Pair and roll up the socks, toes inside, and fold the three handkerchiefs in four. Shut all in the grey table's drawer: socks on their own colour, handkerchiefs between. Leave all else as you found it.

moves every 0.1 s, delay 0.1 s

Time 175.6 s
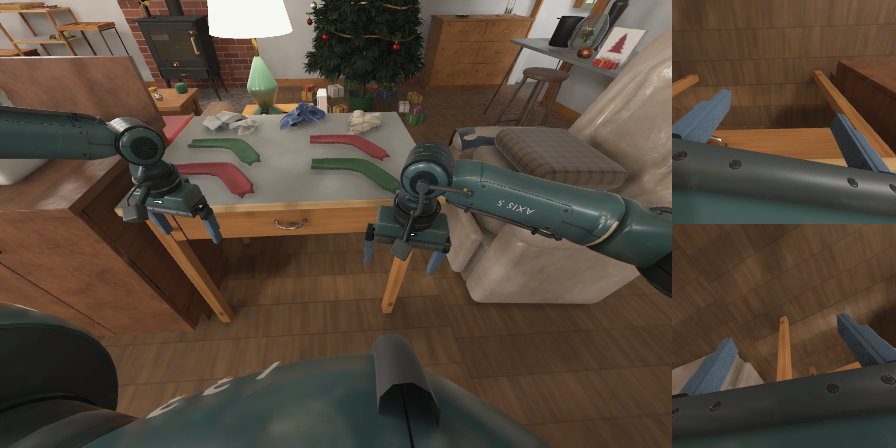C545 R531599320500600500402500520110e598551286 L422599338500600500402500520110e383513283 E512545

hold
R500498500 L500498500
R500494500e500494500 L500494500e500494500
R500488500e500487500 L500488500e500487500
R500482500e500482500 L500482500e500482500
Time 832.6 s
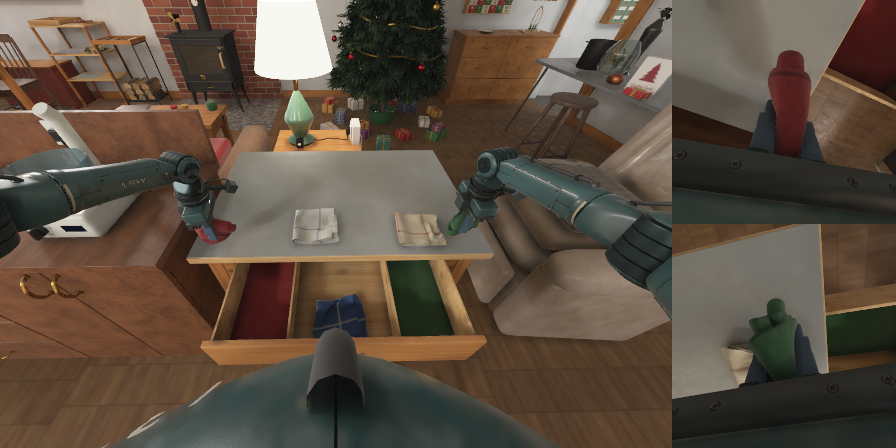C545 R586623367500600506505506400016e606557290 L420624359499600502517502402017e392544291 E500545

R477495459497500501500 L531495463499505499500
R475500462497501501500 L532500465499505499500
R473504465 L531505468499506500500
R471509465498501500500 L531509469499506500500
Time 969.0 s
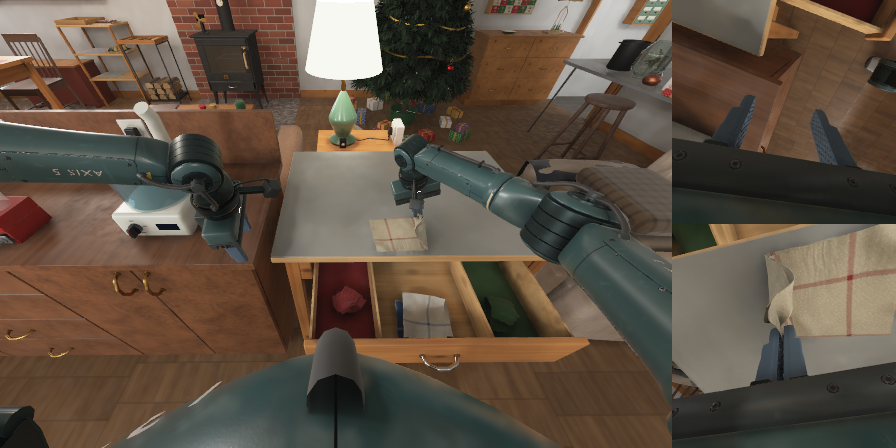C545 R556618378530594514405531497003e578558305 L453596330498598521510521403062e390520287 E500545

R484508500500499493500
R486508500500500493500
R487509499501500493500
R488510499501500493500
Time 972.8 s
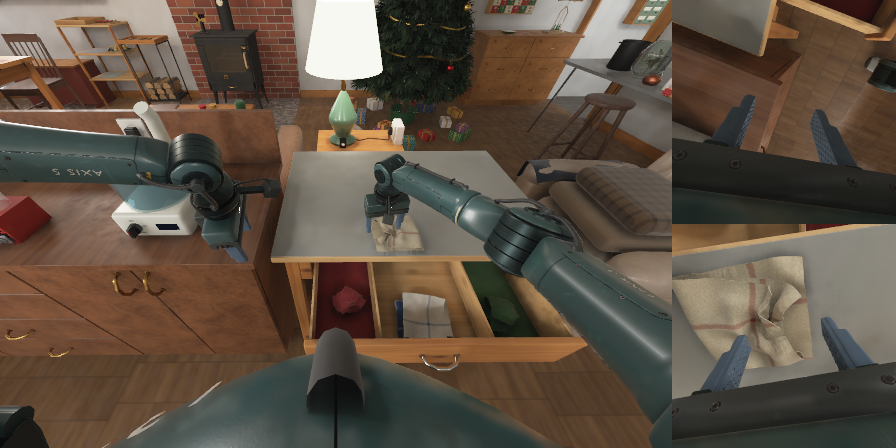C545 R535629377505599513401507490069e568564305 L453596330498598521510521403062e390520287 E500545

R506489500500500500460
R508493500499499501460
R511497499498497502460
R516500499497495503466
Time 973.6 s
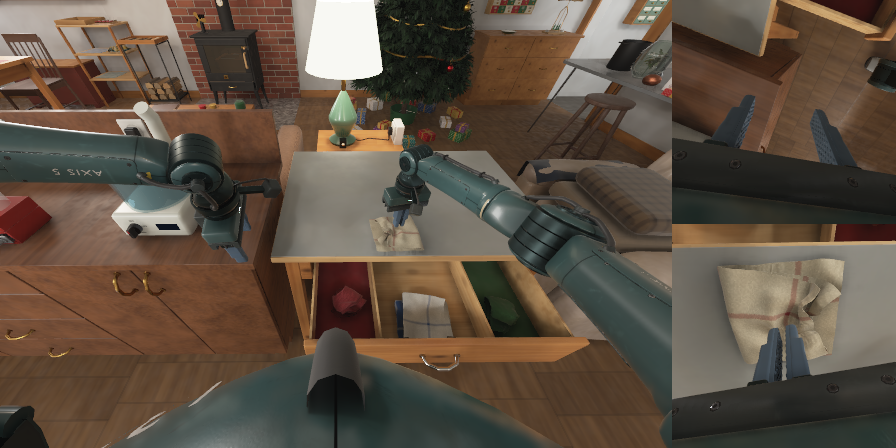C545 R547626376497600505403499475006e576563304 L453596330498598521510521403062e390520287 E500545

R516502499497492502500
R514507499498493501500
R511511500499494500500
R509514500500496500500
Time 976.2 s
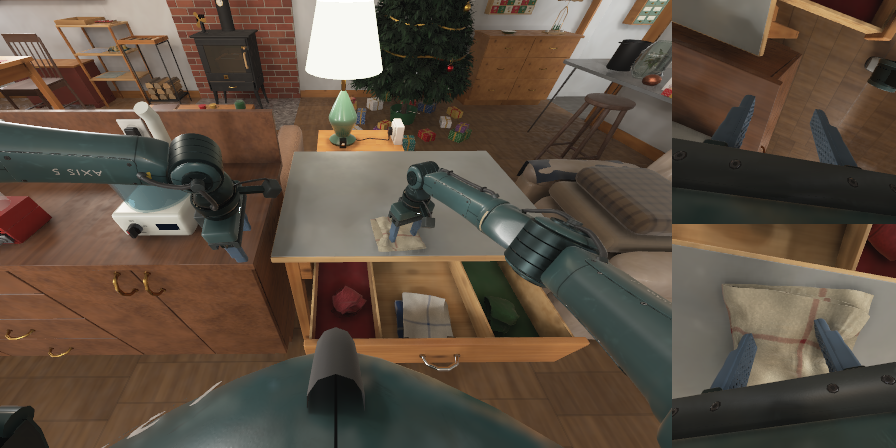C545 R549636373495600502408496462073e575568302 L453596330498598521510521403062e390520287 E500545

R492500497500500500533
R492500497
R492500497e501498501
R493500497
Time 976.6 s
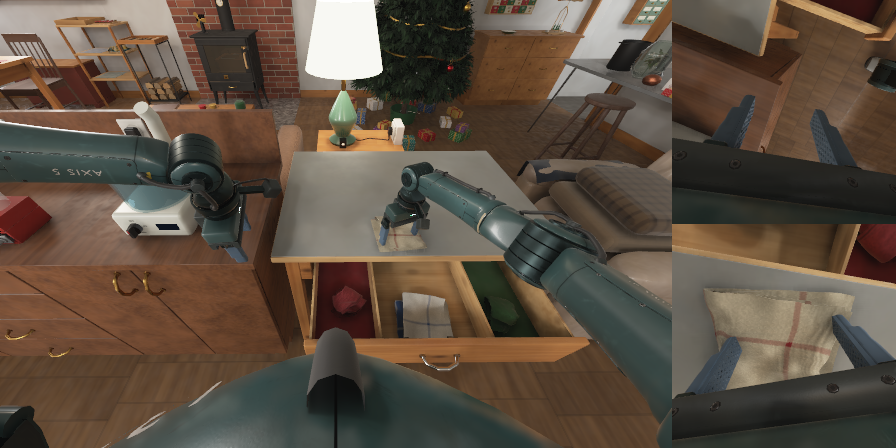C545 R546636372495600502407496462105e575568302 L453596330498598521510521403062e390520287 E500545

R496500498
R498500499
hold
hold
R500494500
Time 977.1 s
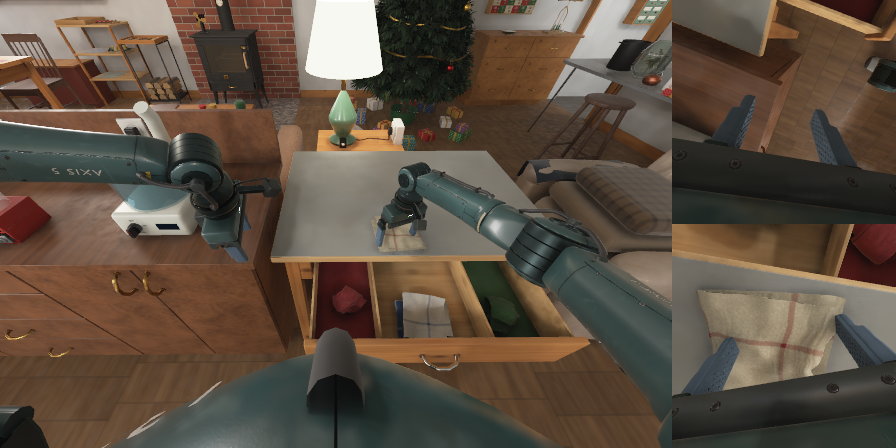C545 R544636371495600502407496462106e576568302 L453596330498598521510521403062e390520287 E500545

R500488500
R500485500
R500487500
R500493500
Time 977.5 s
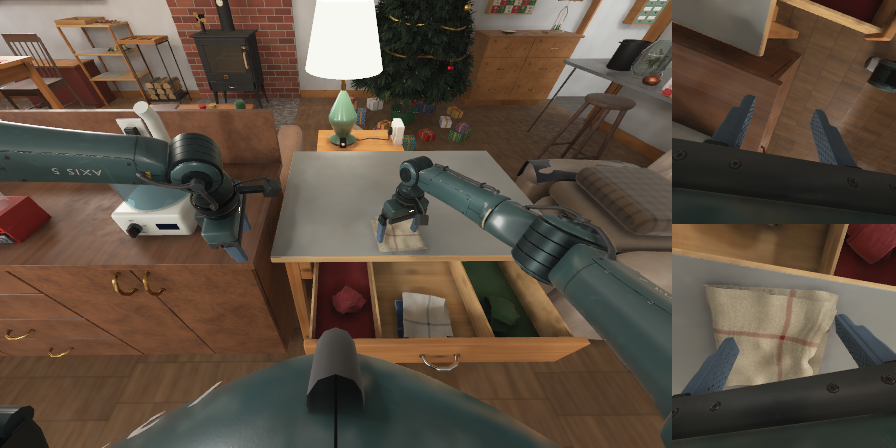C545 R544631371495600502408496462106e577566302 L453596330498598521510521403062e390520287 E500545

hold
hold
R506496502501503500460
R512492505502506499460
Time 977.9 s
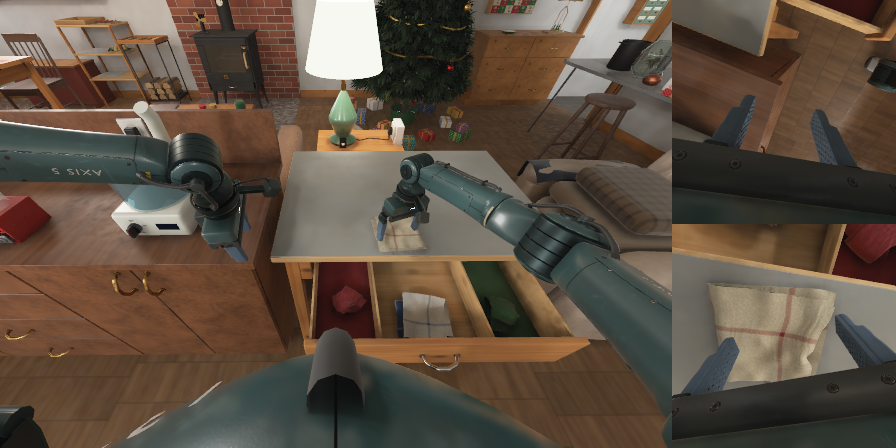C545 R544630371495600502407496463106e578566303 L453596330498598521510521403062e390520287 E500545

R517489507502508498460
R518488507502509498460
R519490507502509499460
R517493506502509499460
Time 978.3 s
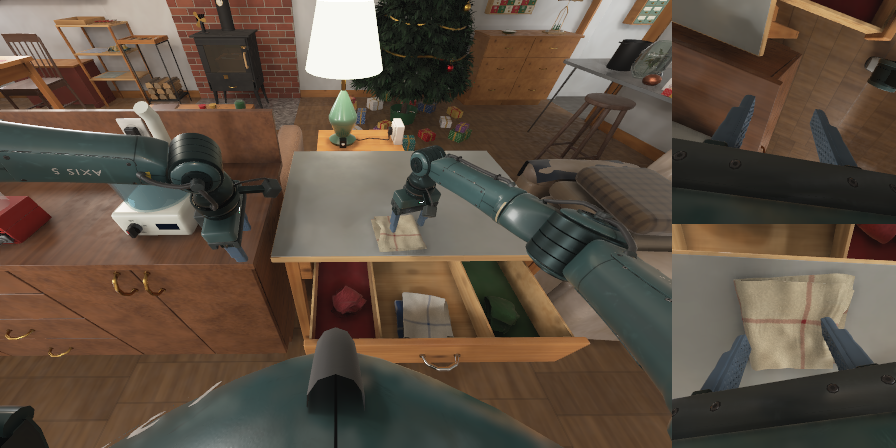C545 R552625374498600506403499476069e582563302 L453596330498598521510521403062e390520287 E500545

R516497505501508499463
R515500505500507500500
R514502505500507500500
R512502504500506500500
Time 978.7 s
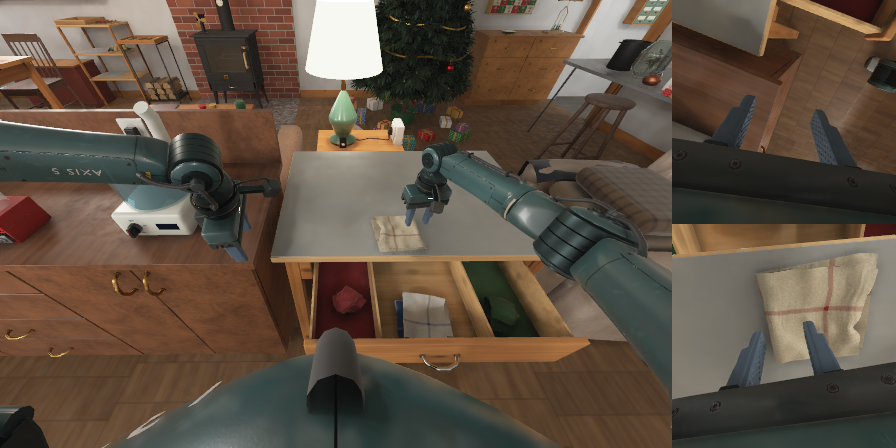C545 R558624376499600507401500486037e583563302 L453596330498598521510521403062e390520287 E500545

R510502503500504500500
R508502502500503500500
R504501501500502500500
hold
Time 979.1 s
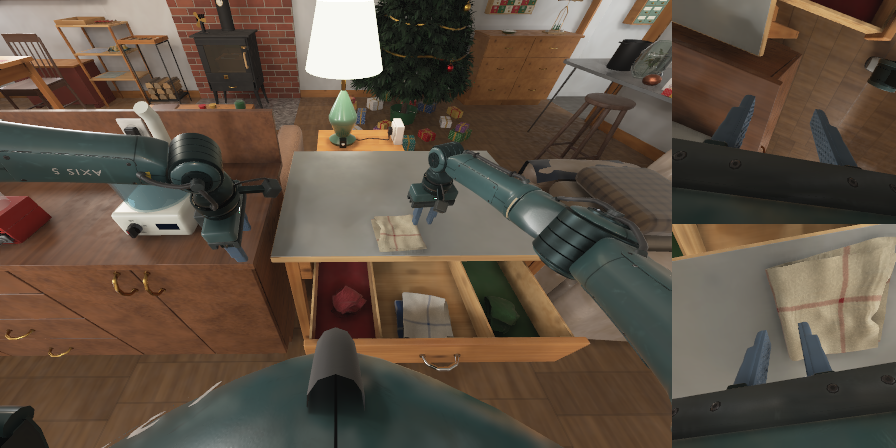C545 R562625378499600507400500492032e583562302 L453596330498598521510521403062e390520287 E500545

hold
R494502499500500500528
R487504498499501500500
R482506497498501499500
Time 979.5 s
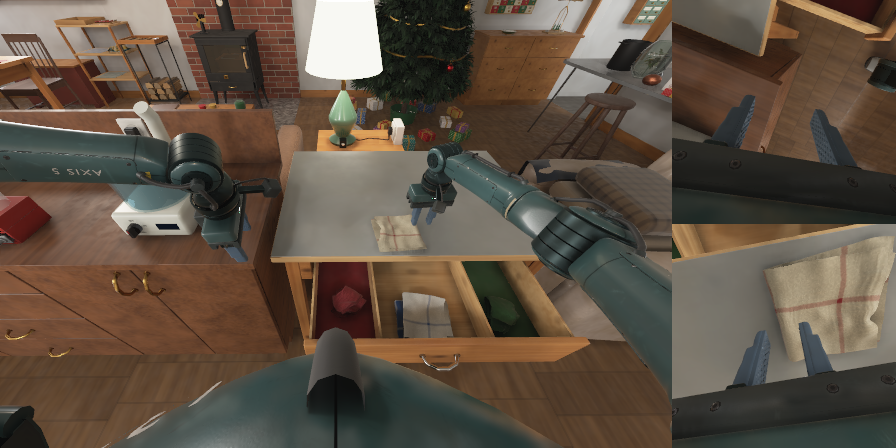C545 R561626377499600507400500493038e583563302 L453596330498598521510521403062e390520287 E500545

R481506497498501499500
R482506497
R483507498499501500500
R486508499
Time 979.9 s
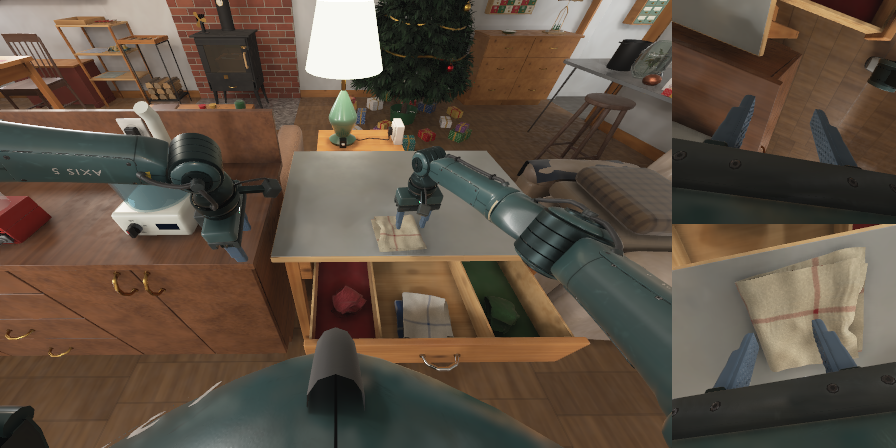C545 R552629376500600504400500494060e576564304 L453596330498598521510521403062e390520287 E500545

R488509500
R491508500
R493507500
R497504500
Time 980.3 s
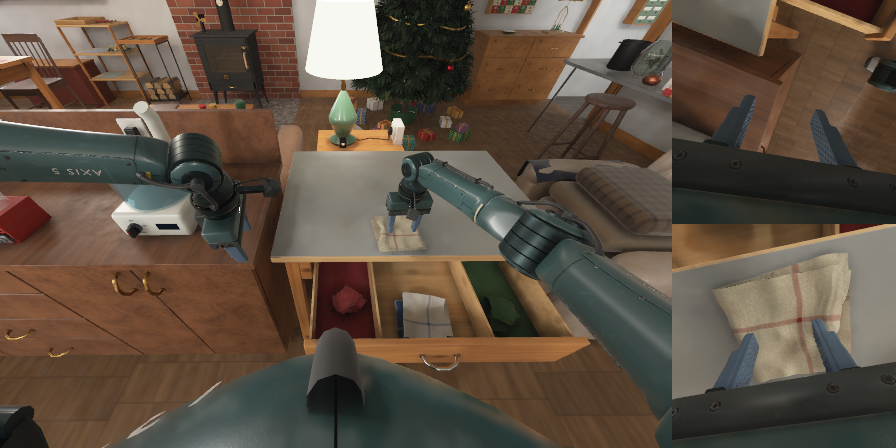C545 R548632376500600503400500495060e573565304 L453596330498598521510521403062e390520287 E500545

hold
R500500500
hold
R500501500
R500504500
R500508500
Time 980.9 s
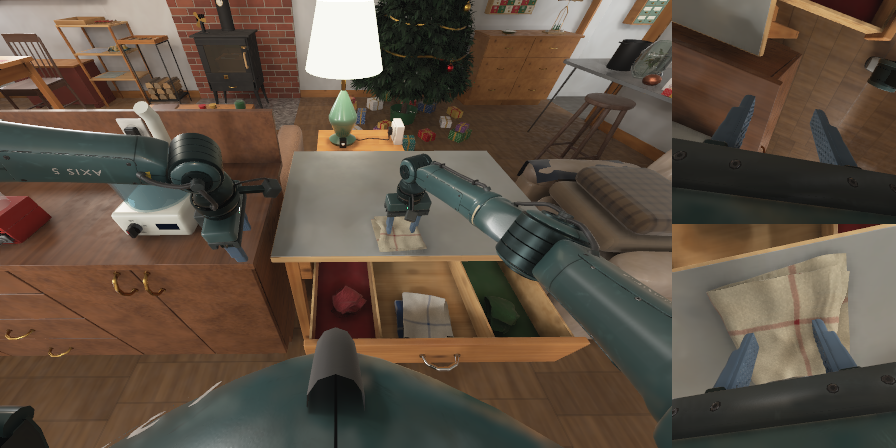C545 R547633376500600504400500495060e572566304 L453596330498598521510521403062e390520287 E500545

R500509500
R500508500
R500505500
hold
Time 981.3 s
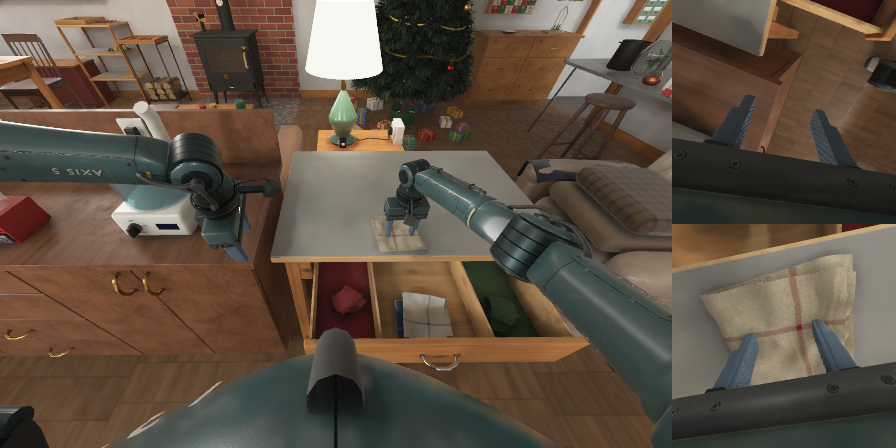C545 R548637376500600504400500495060e570567304 L453596330498598521510521403062e390520287 E500545

hold
hold
R500502500
hold
R500502500
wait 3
R500502497
R501502495
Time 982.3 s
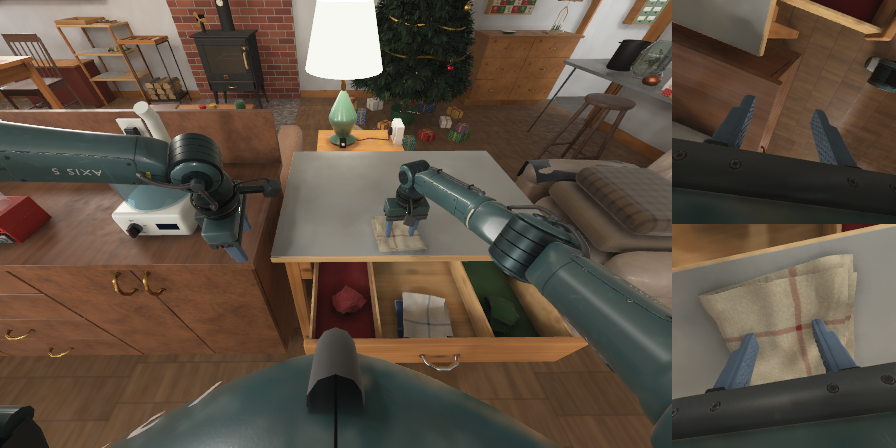C545 R547637376500600504400500495060e570567304 L453596330498598521510521403062e390520287 E500545

R501502493e511500497
R501503491
R501503490
R501502489
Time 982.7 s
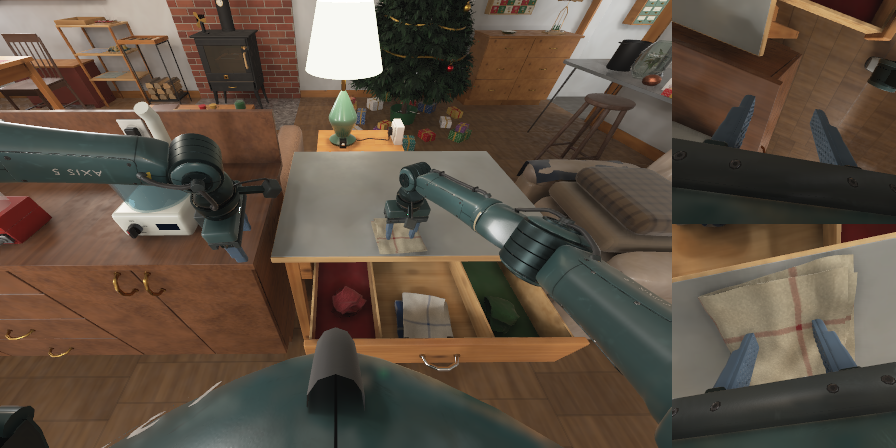C545 R547637374499600504400500495060e574568303 L453596330498598521510521403062e390520287 E500545

R501503489
R501503489
R502503488
R501503489
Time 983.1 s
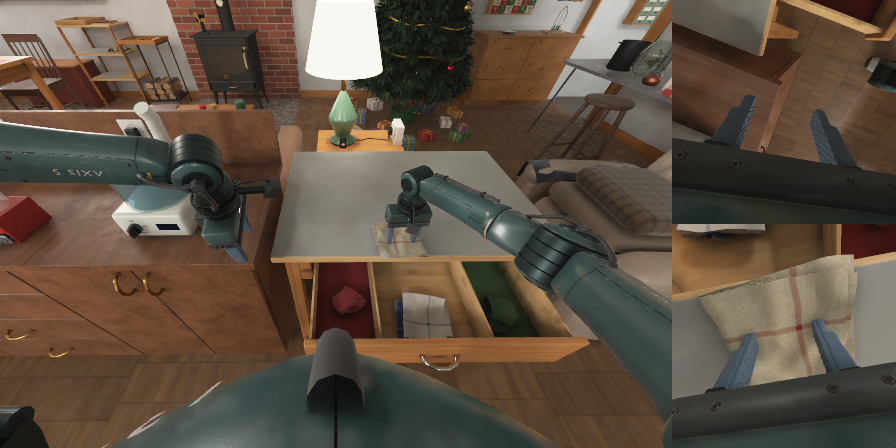C545 R548637370499600504400500495060e580569301 L453596330498598521510521403062e390520287 E500545

R501503490
R501503491
R502503492
R501503494
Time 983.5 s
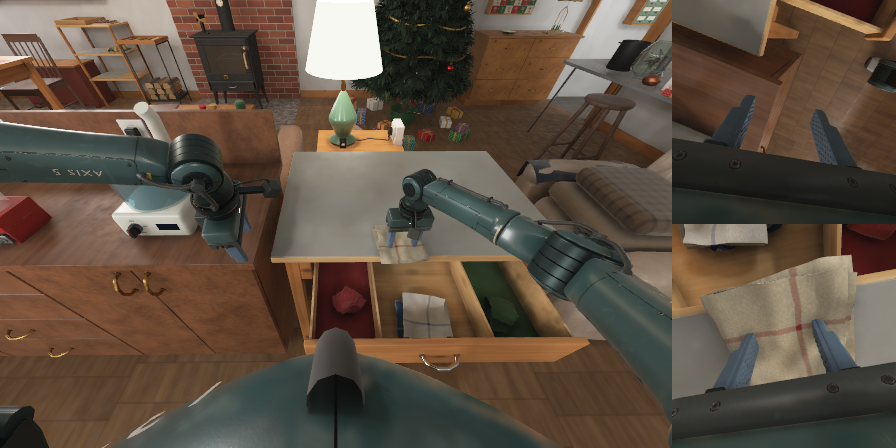C545 R548637366499600504400500495060e584570299 L453596330498598521510521403062e390520287 E500545

R501503496
hold
hold
hold
